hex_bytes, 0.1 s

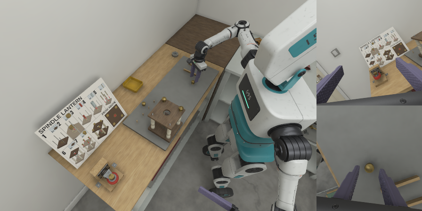R 268 935 905, 0 100 0, -44 0 90, 48. L 135 697 82, -83 7 55, 53 40 75, 128. Base. Camera 1012, 1 82 58, 100 -2 0

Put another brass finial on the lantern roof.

800801821800800800A0B800800800800800800000800800800
